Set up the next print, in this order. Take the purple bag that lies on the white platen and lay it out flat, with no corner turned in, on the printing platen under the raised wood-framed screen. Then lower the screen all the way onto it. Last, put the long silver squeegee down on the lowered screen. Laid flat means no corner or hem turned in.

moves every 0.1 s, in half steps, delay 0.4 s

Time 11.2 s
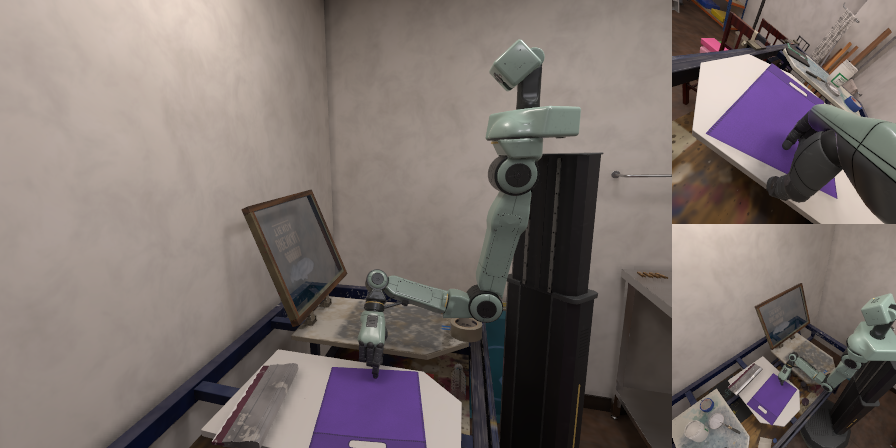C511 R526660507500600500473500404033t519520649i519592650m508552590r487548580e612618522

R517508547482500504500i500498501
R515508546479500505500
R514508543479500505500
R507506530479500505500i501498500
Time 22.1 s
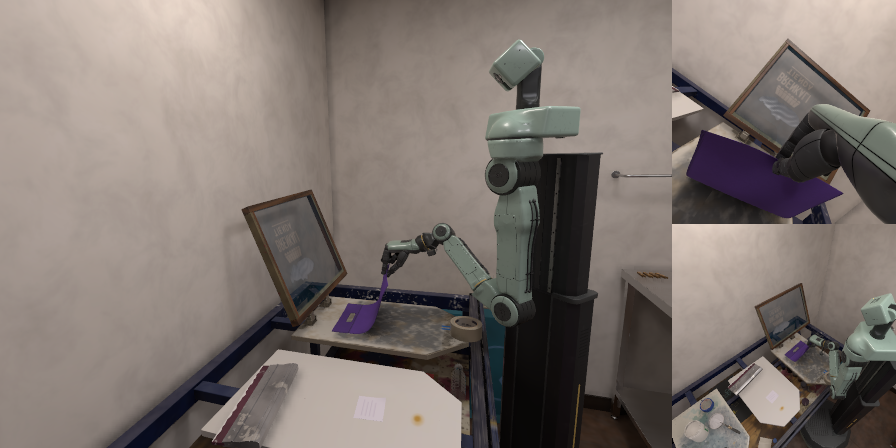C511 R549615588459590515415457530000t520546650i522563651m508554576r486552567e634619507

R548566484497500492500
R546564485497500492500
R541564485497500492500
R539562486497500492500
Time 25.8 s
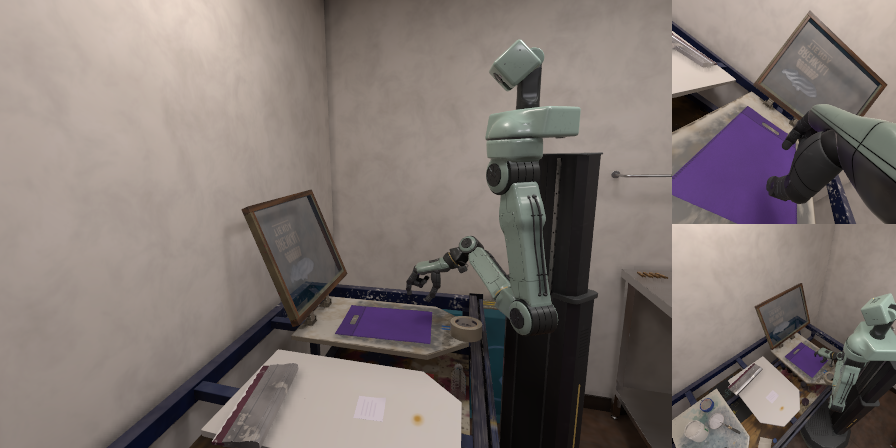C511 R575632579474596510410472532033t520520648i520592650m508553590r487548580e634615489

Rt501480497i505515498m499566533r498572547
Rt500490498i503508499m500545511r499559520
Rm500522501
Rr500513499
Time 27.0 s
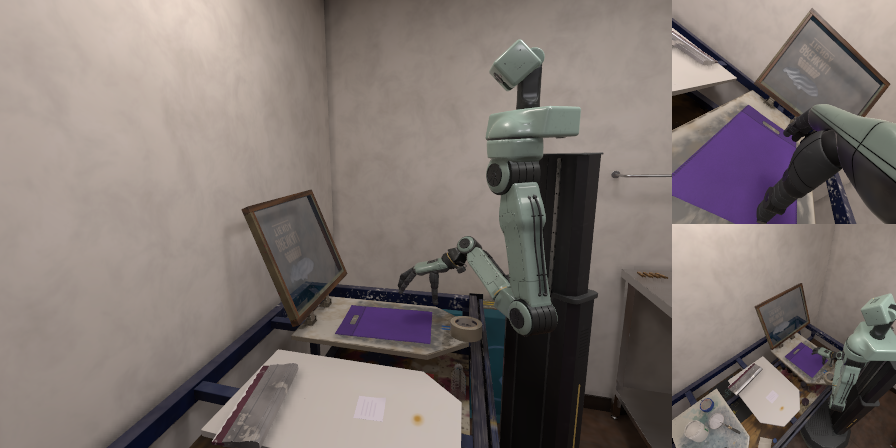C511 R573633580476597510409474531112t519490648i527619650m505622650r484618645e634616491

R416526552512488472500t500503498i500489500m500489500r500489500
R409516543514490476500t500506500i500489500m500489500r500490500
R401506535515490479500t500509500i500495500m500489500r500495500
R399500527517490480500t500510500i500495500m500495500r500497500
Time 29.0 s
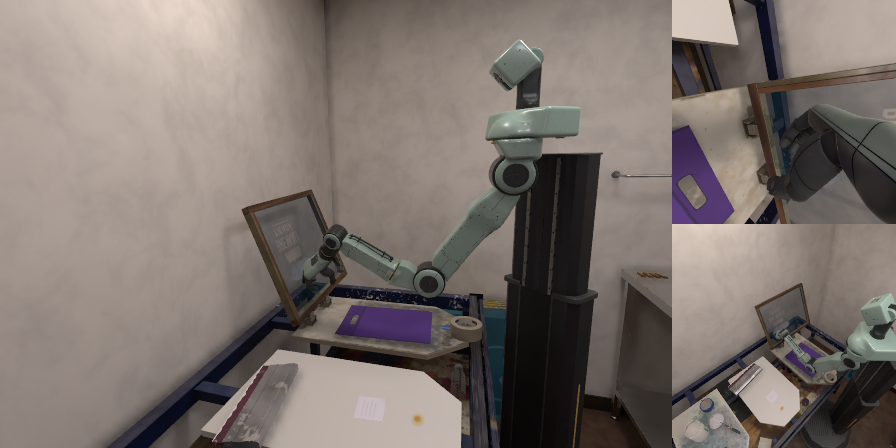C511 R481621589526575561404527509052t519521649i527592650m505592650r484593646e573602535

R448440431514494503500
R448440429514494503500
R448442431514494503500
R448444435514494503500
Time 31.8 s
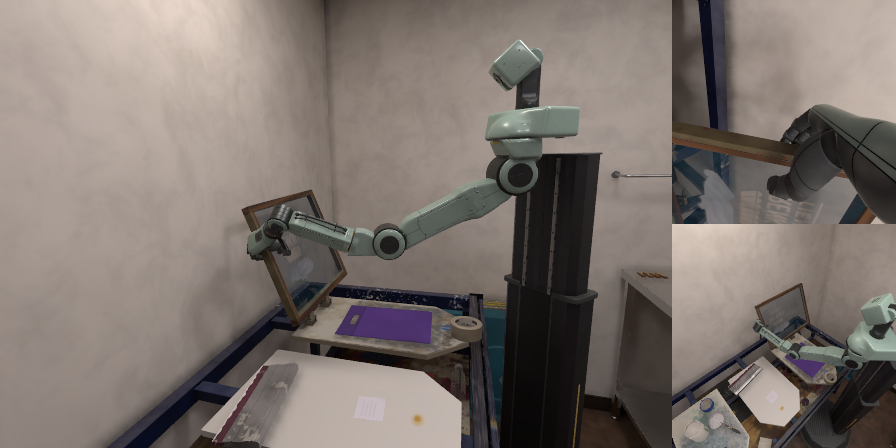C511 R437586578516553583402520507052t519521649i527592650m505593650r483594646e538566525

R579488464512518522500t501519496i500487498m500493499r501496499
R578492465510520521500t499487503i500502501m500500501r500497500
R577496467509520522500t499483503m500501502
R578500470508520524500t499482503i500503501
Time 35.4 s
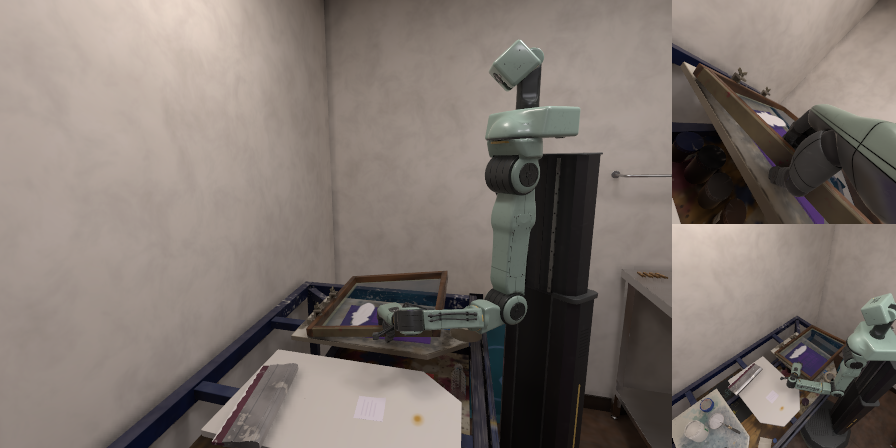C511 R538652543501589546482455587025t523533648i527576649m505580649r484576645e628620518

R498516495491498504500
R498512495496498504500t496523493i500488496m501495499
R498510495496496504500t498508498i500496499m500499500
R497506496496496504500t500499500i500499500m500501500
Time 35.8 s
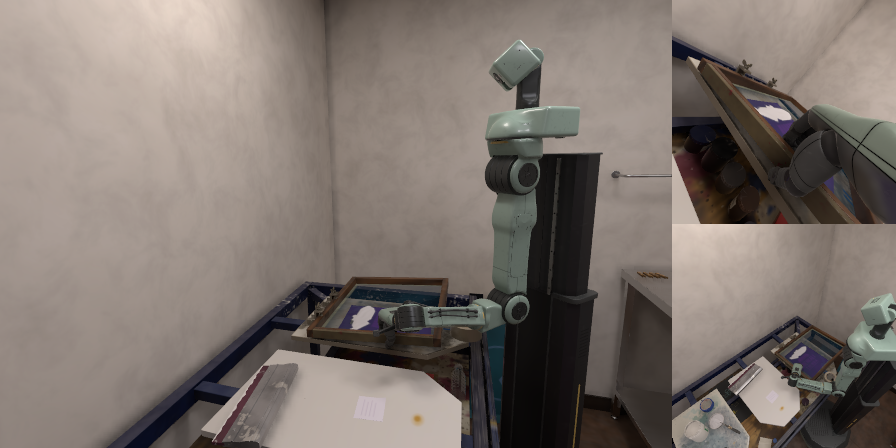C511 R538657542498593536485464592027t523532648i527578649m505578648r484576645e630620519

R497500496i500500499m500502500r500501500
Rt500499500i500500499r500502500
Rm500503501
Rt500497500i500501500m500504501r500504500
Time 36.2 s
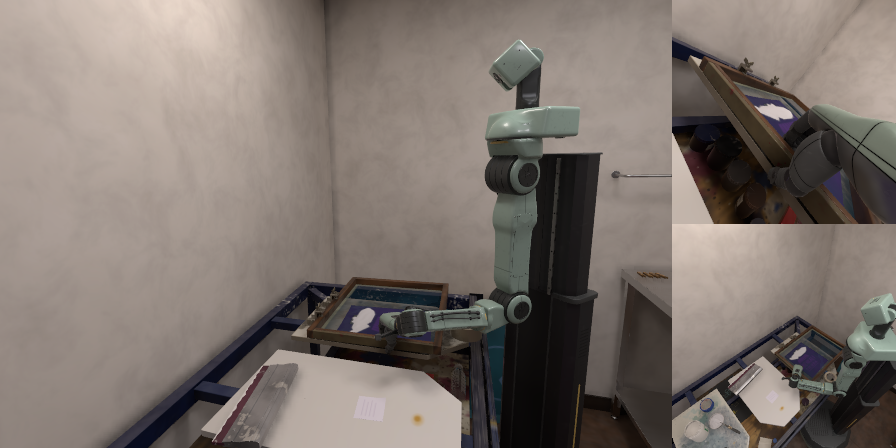C511 R538661542494593535486464592028t523531649i527580650m505577648r484576645e633619520

Rt500496499
Rt498495500i501503500m500504500r500507500
R498498499t498498500i501503500m500503500
R498490499t497496500i501507500m500506501r500507500
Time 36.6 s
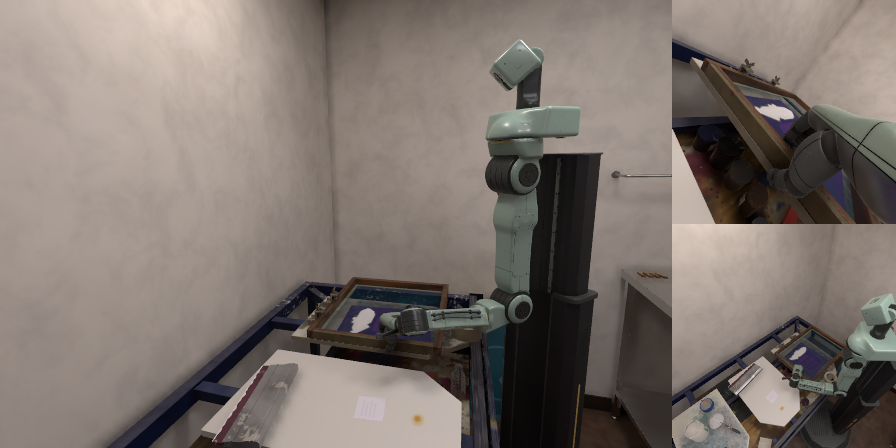C511 R538661541493594534485465593032t523530649i527582650m505580648r484578645e633619520

R500478500t498494500i500510500m500509501r500508500
R500466500t498491500i500510500m500511501r500510500
R500456496t499490500i500509500m500512500r500511500
R492452480t499489500i500509500m500511500r500511500
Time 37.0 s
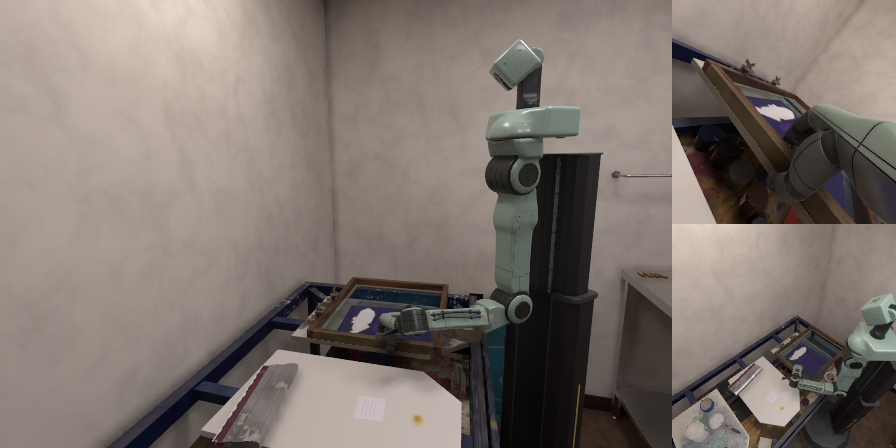C511 R538660541493594534485465593042t521525648i528587650m505585649r484586645e633619520

R480456465499498497500t500489500i500510500m500511500r500511500
R462470452496492494500t500489500i500511500m500511500r500511500
R445486445493486492500t500489500i500511500m500511500r500511500
R431502445490478488500t500489500i500511500m500511500r500511500
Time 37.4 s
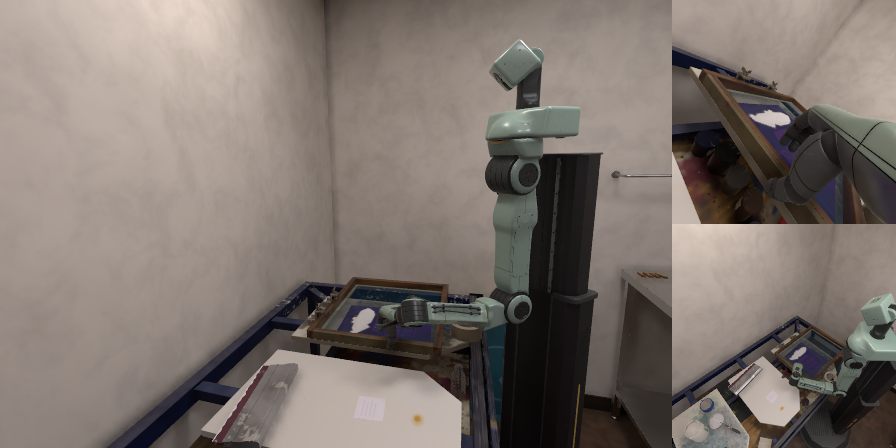C511 R537651539493594534485465593067t519514648i528600650m505600650r484599645e631620519

R421514449488472487500t500489500m500511500r500510500
R416520449487470487500t500489499i499507500m500511500r500509500
R412520449487468487500t500491499i499505500m500508500r500508500
R410516448486468488500r500506500
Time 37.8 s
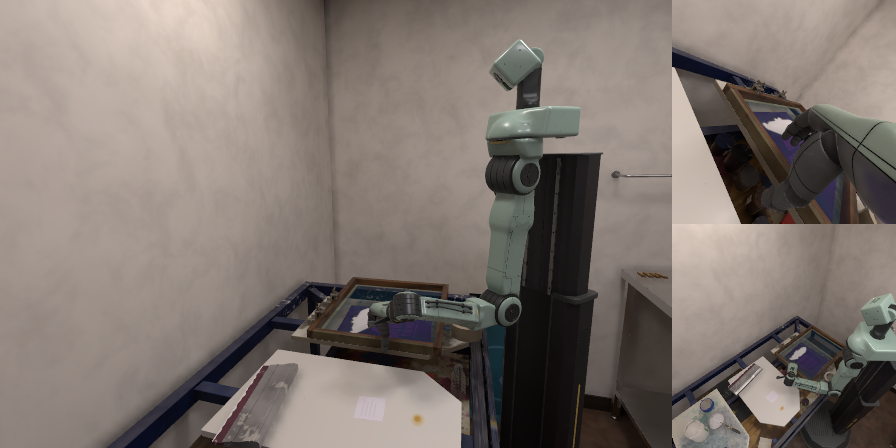C511 R528647529495595530476469592092t519501649i528612650m505612650r484612645e623619516

R411512446485468490500i500504499m500502500r500504500
R411506446485466490500
R411500446486466493500
R412496444485466495500
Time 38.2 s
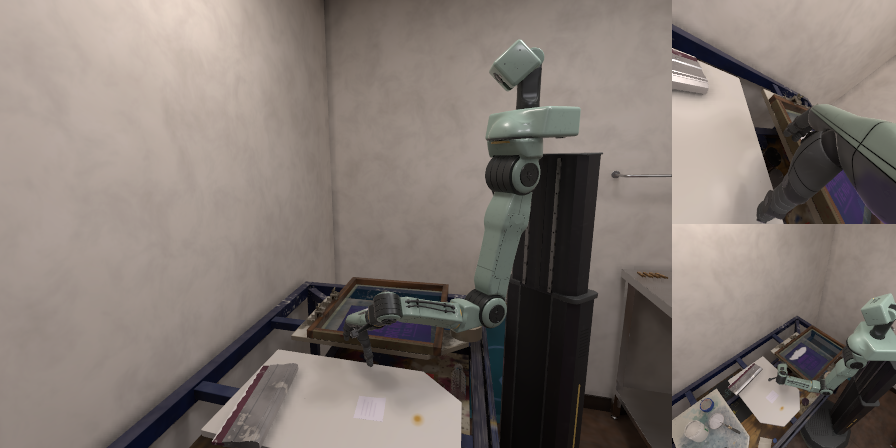C511 R507652516501598520450483585115t519487647i527622650m505625650r483625645e605617510

R412492444486466497500
R410486443485466499500
R412480444485466499500
R413472445486466502500
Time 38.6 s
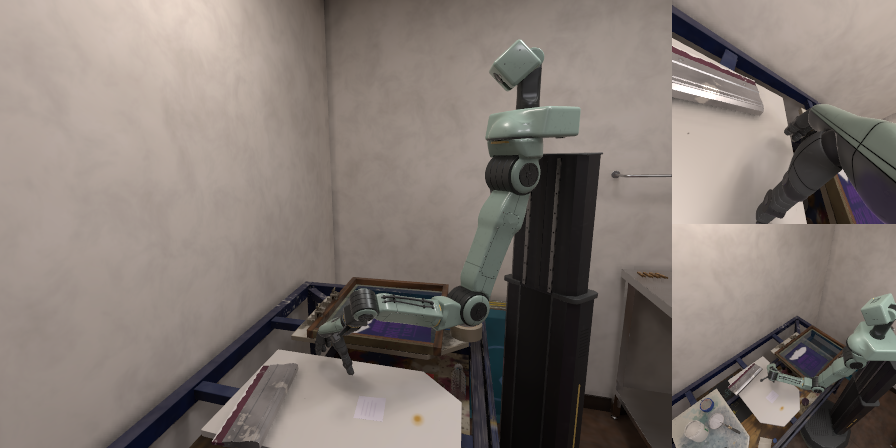C511 R490652505504599512432494573115t519487647i527625649m505626650r483626645e594613507

R413466447487466504500
R414460448486468506500
R417454451486470506500
R421452453487472509500
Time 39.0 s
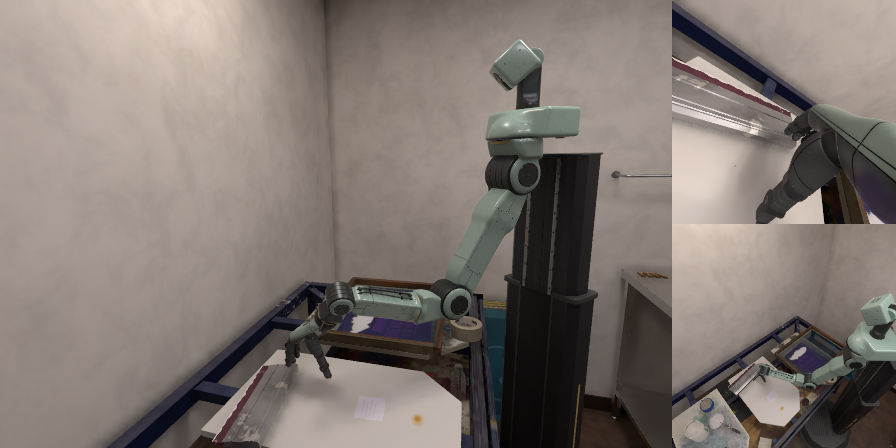C511 R471649492505600503415503553115t519487647i527625649m505626650r483626645e579606503

R427452459487474509500
R448464469489480508500
R467476481493488505500
R486490493496494503500
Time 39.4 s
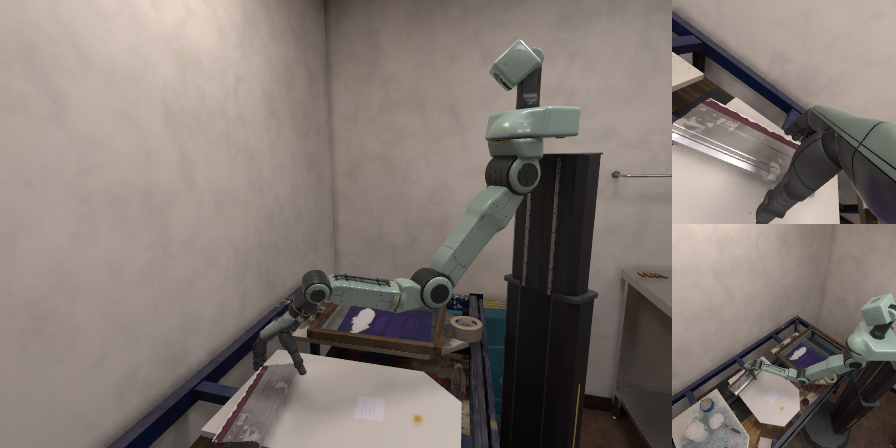C511 R450639478502600493404504528115t519487647i527625649m505626650r483626645e562593500

R496496500
R500502500
hold
R500502500
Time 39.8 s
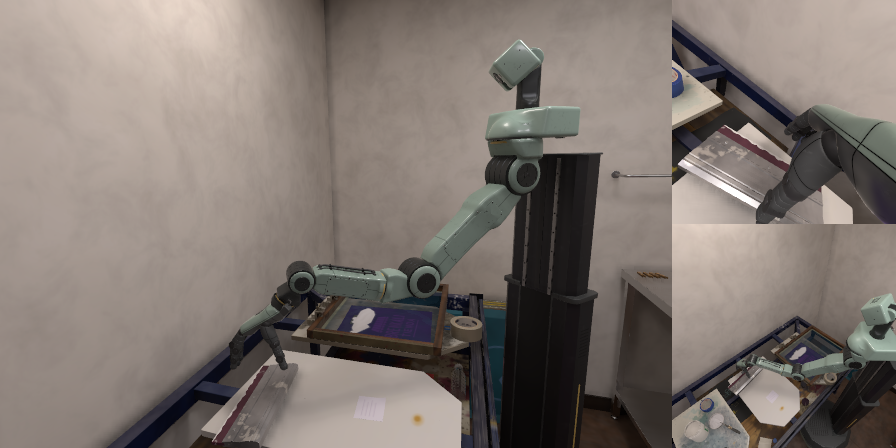C511 R442633473500599488402502517115t519487647i527625649m505626650r483626645e555587500

R500510500e502512501
R502526501e502528501
R502542501e502540501
R500550500e502544501
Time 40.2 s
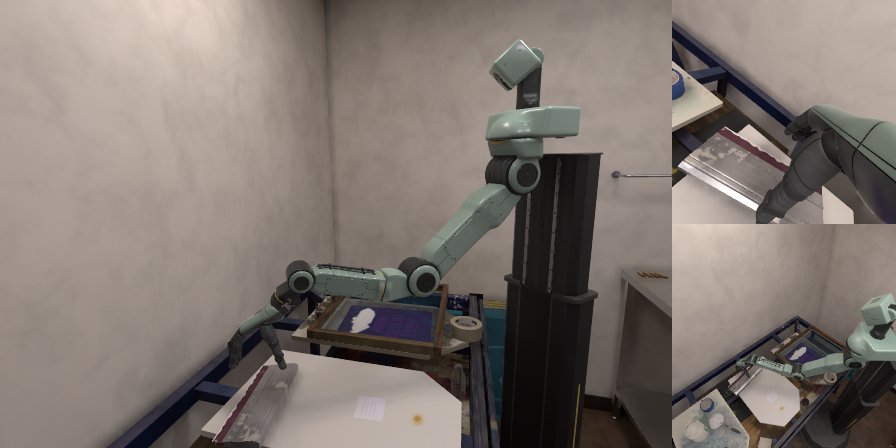C511 R442633473500599488402502517115t519487647i527625649m505626650r483626645e555587500

R500550500e500544500
R500544500e500542500
R500538500e500540500
R500526500e500538500
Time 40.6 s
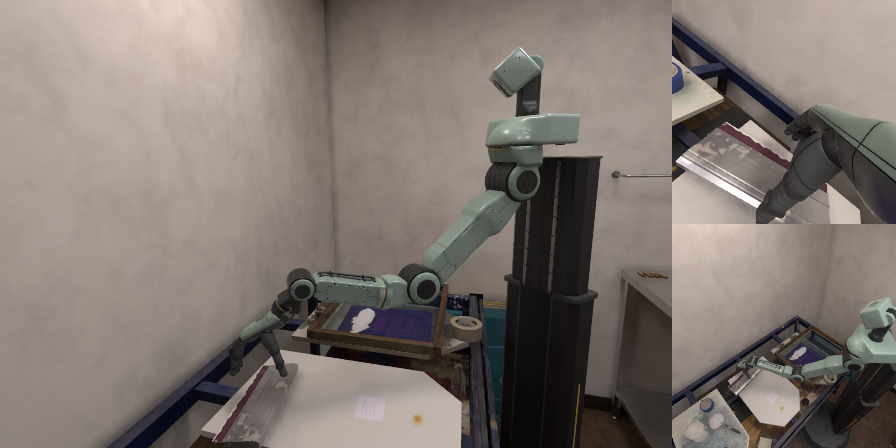C511 R442640473500599488402502517115t519487647i527625649m505626650r483626645e556592500

hold
hold
hold
hold
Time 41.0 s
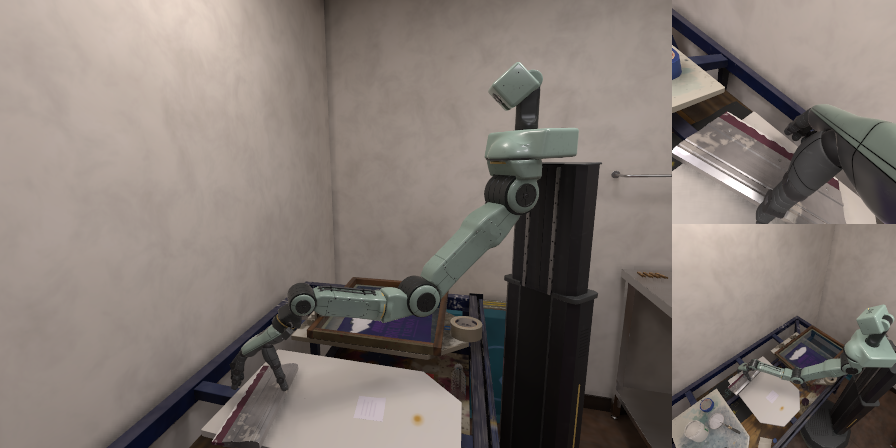C511 R442650473500599488402502517115t519487647i527625649m505626650r483626645e556603500

hold
Ri500501500
Rt500495498i500508497m500503498r500501500
Rt499485493i500512493m500512493r500508496
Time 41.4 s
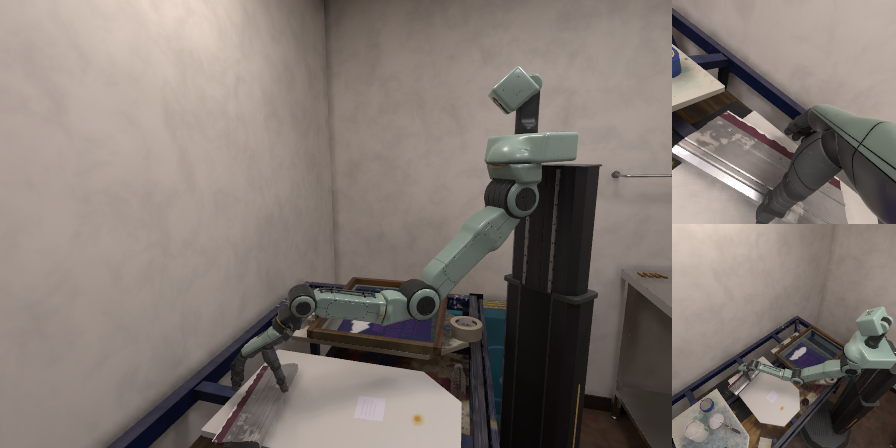C511 R442650473500599488402502517115t519487647i527625649m505626650r483626645e556604500

Rt499476486i500524482m500518487r500518489
Rt504475481i500523480m500526480r500525481
Rt498484486m500518485
Rt500494493m500510491r501508491
Rt499498497m500504497r500506494
Ri500501499m500502498r500504496
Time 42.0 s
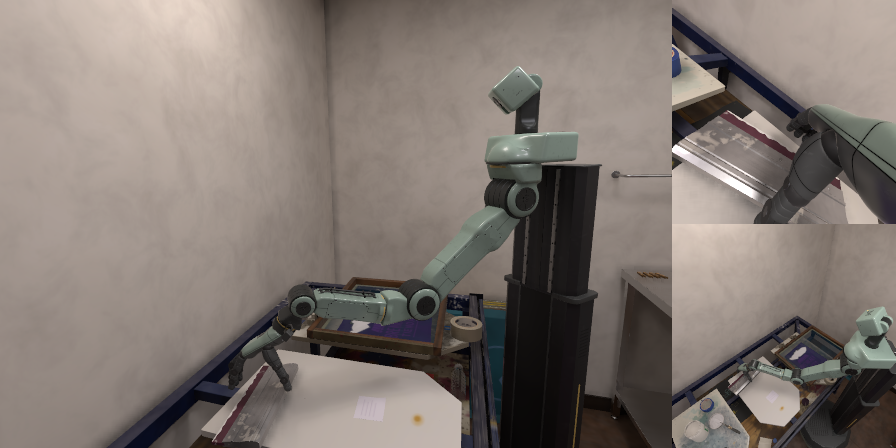C511 R442650473500599488402502517115t519468638i527644637m505640640r483639638e556604500

Rt500499498
R500502500t500503501i500497503m500497503r500497503
R499508502t500507505i500493507m500493507r500492507
R500518504t500509509i500491509m500490509r500489510
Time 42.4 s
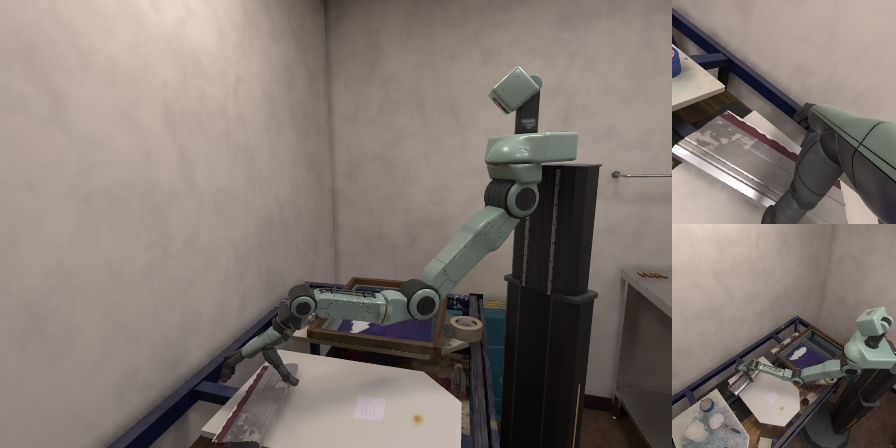C511 R442650473500599488402502517115t520457627i527655627m505655628r484654624e556604500

R501526507t500511509i500489509m500489509r500489510
R501532507500502500500t500511509i500489509m500489509r500489509
R500532504t500510507i500494505r500495504
R498528504i500495504m500495504r500495504
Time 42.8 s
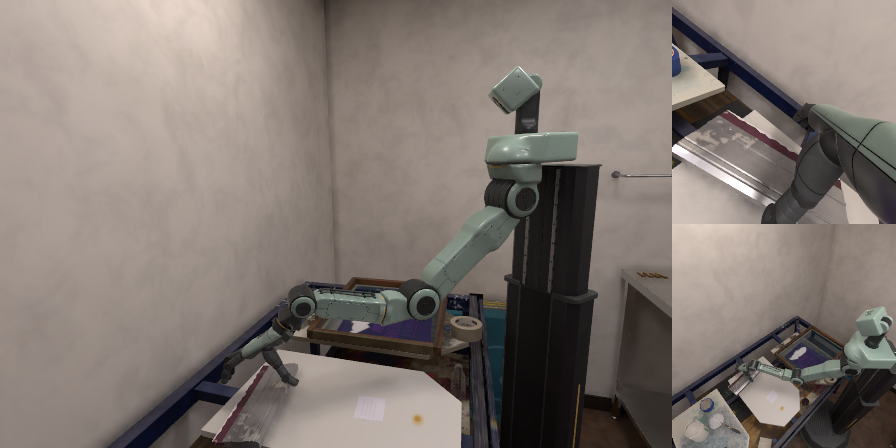C511 R442651474500599488402502517115t520461629i527651631m505651632r484651628e556604501

R491522504t500504502i500496503m500496503r500497502
R479514505t500499500i500496502m500498501
R465508507t500491494
R458502508t500495496
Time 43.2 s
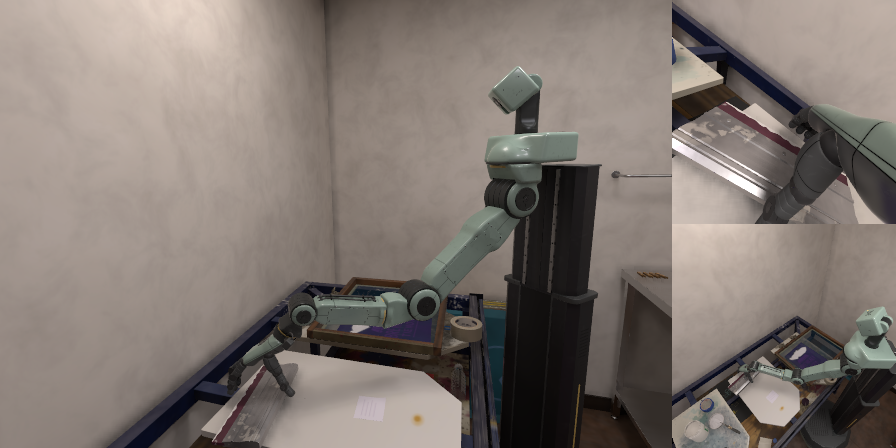C511 R442658475500599488402502518115t520474640i527640640m505639642r484640637e556605501

R466498505t500507502i500497502m500498501r500498502
R478498504t500518507i500492503m500495501r500494504
R487502503499500497500t500526509i500487504m500492502
R496506500499500493500t501530508i500485504m500491502
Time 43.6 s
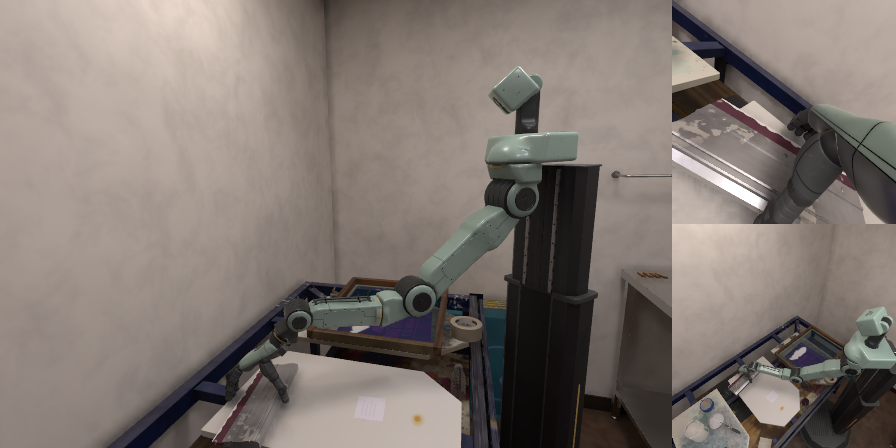C511 R436661476500599488402502518115t520469638i527635643m505636643r484637639e549597501

R498502499498500495500t501524505i500489503m500494501
Rt501519503i500489503m500495501r500498501
Rt500519503i500485504m500495502r500497502
Rt500519503i500483505m500494503r500496502
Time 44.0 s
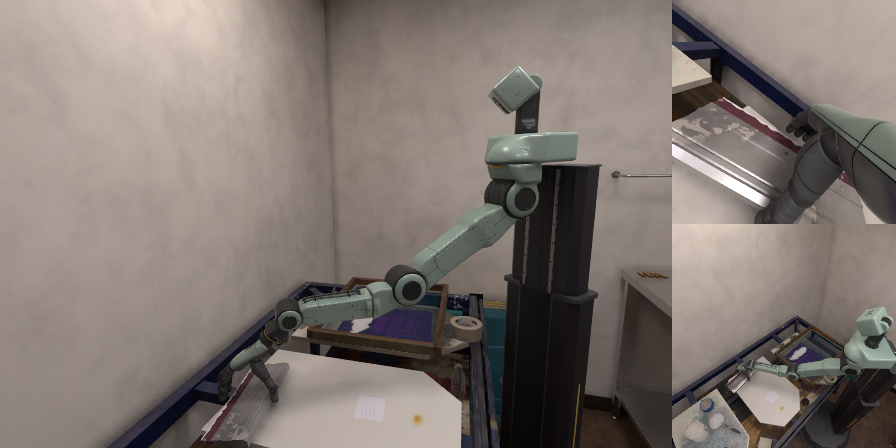C511 R432661477502599487402504518115t520487644i527625646m505630645r484631643e544590501

R502504501t500520503i499482505m500493503
Rt500522503i499482505m500492502r500497501
R502506501t500524503i499481505r500497500
Rr500497500
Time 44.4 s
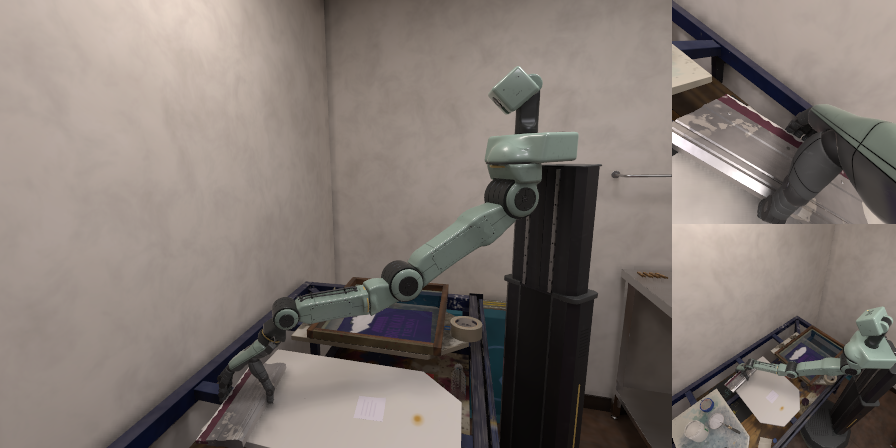C511 R432661477503599487402506518115t520491646i527627646m505628646r484629644e544589501

Rt500525503m500492502r500495501
Ri500481504r500494502
hold
hold
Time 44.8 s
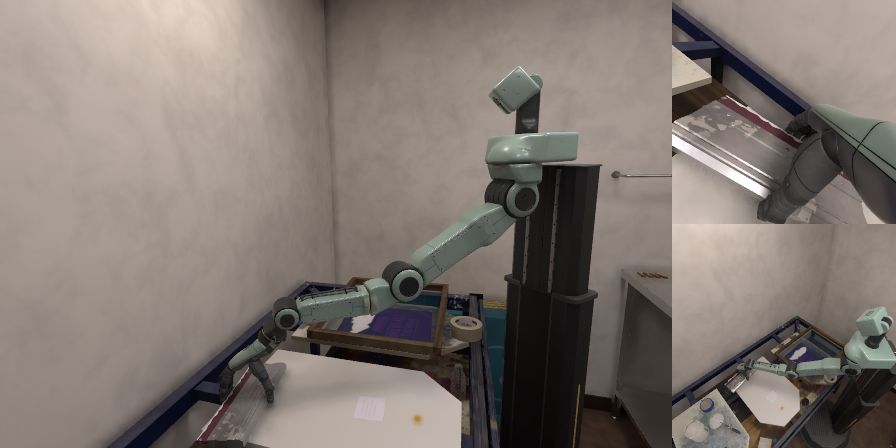C511 R432661477502599487402505518115t519490647i527625648m505626648r484626645e544590501

Rt500527503r500497501
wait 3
R502506501
R502496501e496482500
R500480500e496464500
R500458500e496456500
R500440500e500456500
R502442501e500456500
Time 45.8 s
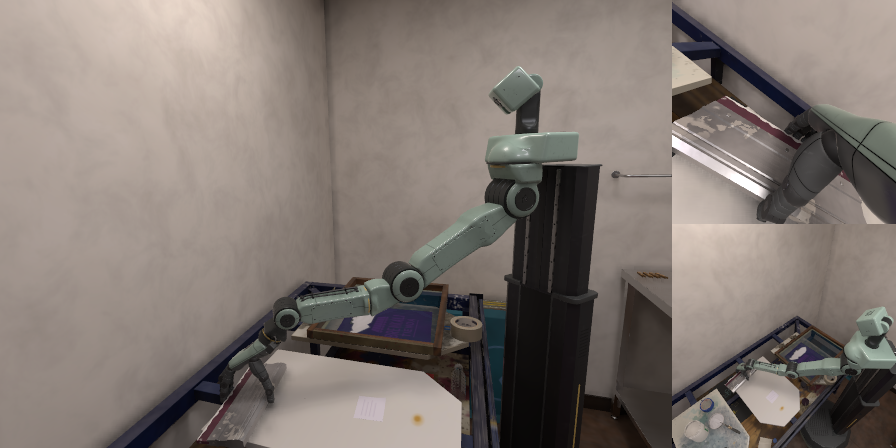C511 R432660477502599487402505518115t520490647i527625649m505625649r484625646e544589501

R502448501e500458500
R500454500e500458500
R500458500e498456499
R500466500e496452498
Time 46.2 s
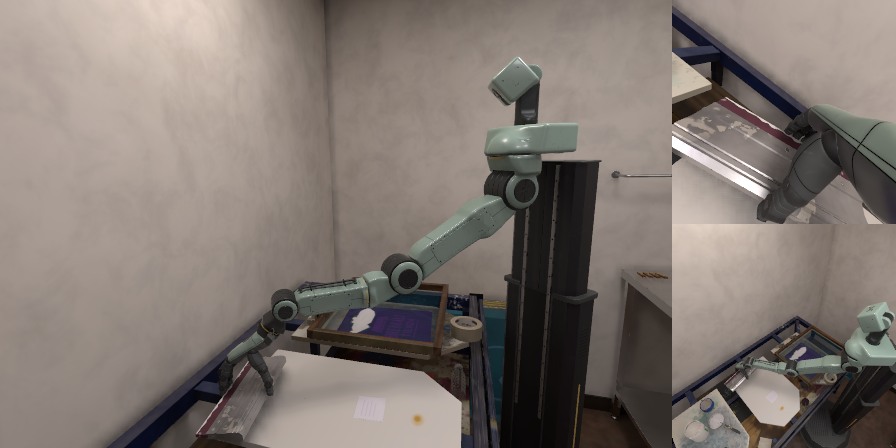C511 R432652477503599487402506518115t520490647i527625649m505625649r484625646e544580501

R500480500e496466500
Ri499481504m500493500r501495501
hold
hold
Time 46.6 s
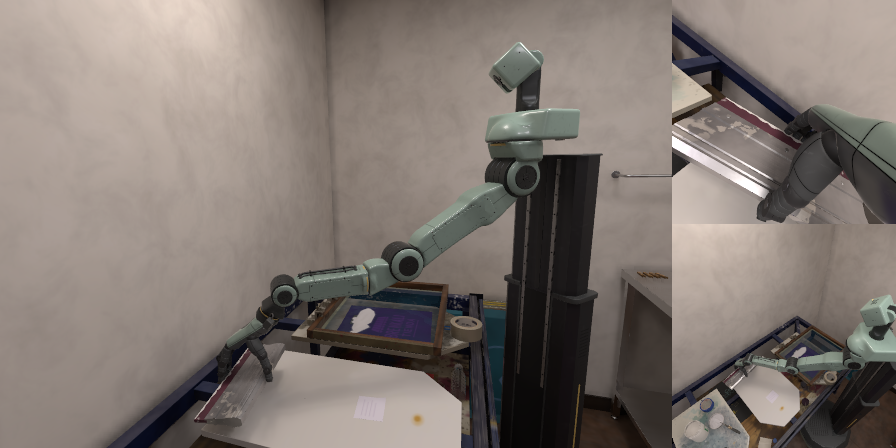C511 R432644477504599487402506518115t520490647i527625649m505625649r484625646e544573501

hold
R512496511t498524502i499479504m501491501r501493502
R527496522
R537498537
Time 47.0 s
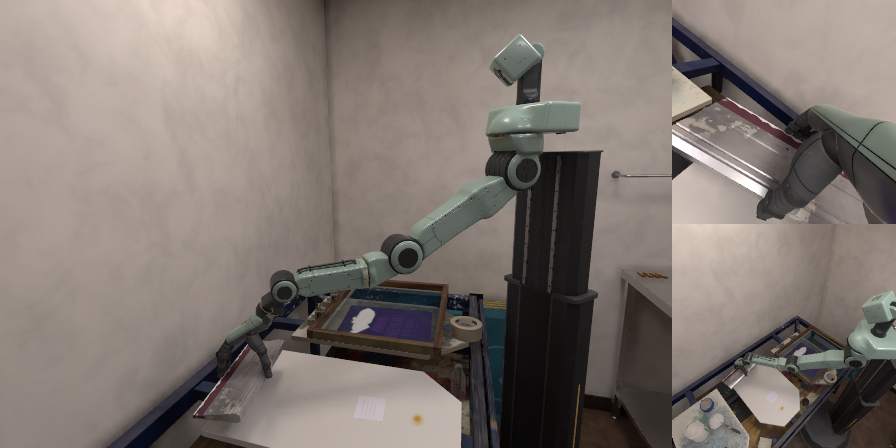C511 R432642477504599487402506518115t521491648i527626648m505627648r484626646e544569501

R543496544500502500500
R552498549500502500500
R557498556500502500500t497524502
R563498561500502500500
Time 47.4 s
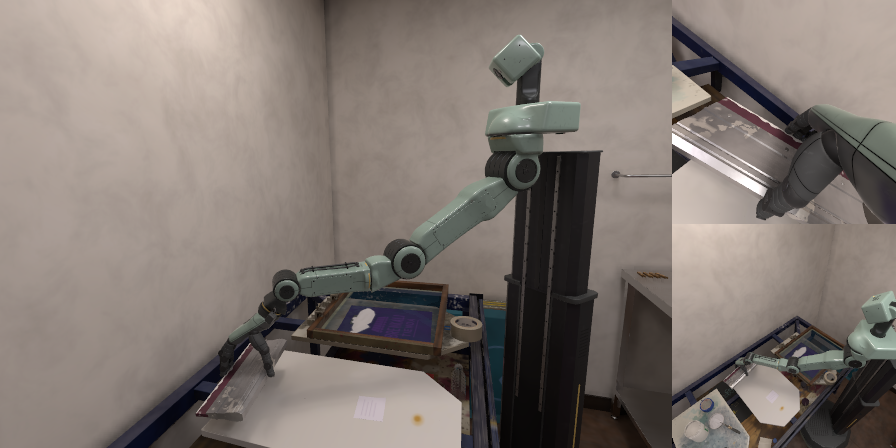C511 R435642479504599487402506518115t521491648i527626648m505627648r484626646e547575502

R570498569500504500500
R575498574
R576498576500502500500
R577498575500502500500t496524502m501492501
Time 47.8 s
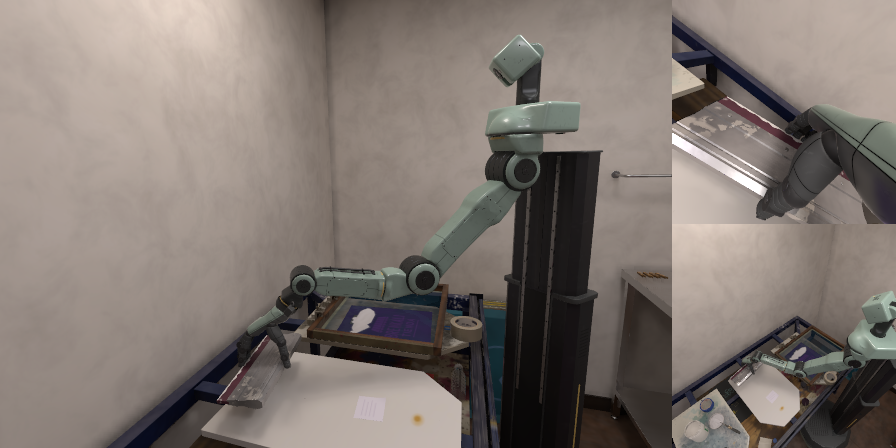C511 R447642492502599487402505520115t521491648i527626648m505627648r484626646e563593510

R577500575501504498500
R576500576501504498500
R576500576
R576500576500502500500
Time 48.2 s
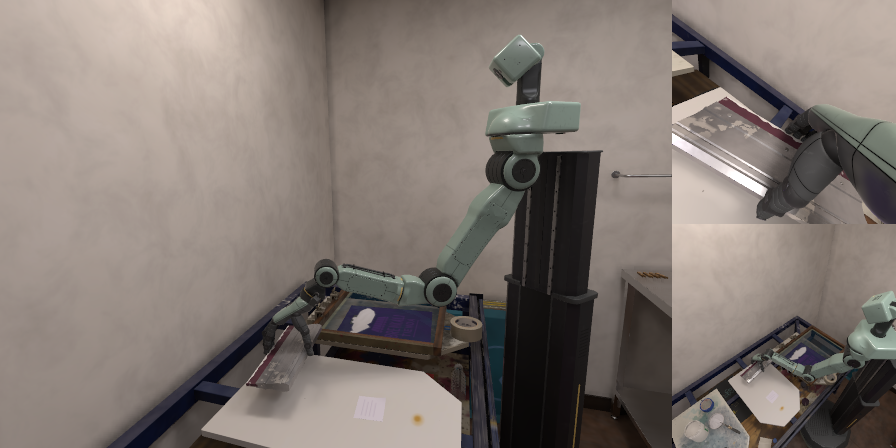C511 R463642508500599487402503522115t521491648i527626648m505627648r484626646e579604517

R576500576500504500500
R577500575501504498500
R577498575501504498500t497523502i500479505r501492502
R576500576
